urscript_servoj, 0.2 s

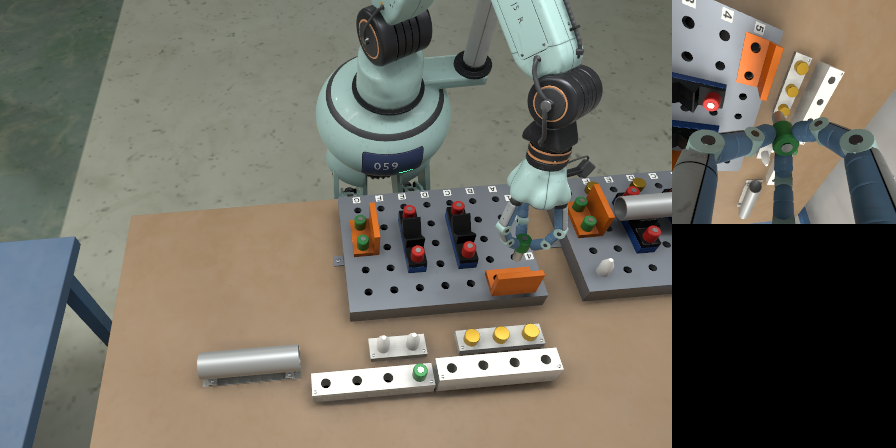R joints -22 10 112 -20 39 47, 455 140 223, 28 -7 -96, 94 -19 28, 19, tips 0 -17 143, 17 7 144, -15 8 143. Torso joints 282. Base. Camera 921 -195 961, -59 4 -81, 10 99 -3
servoj([-0.3865, 0.1806, 1.9587, -0.3468, 0.6734, 0.8279])
rq_move(222)
set_thumb([0.000, -0.017, 0.143])
set_index([0.017, 0.007, 0.144])
set_middle([-0.015, 0.008, 0.143])
set_torso([0.282])
set_base([0.000, 0.000, 0.0000])

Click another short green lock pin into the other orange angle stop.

servoj([-0.4540, 0.2278, 2.0159, -0.3817, 0.5843, 0.8921])
rq_move(248)
set_thumb([0.000, -0.002, 0.136])
set_index([-0.008, -0.003, 0.128])
set_middle([0.007, -0.003, 0.128])
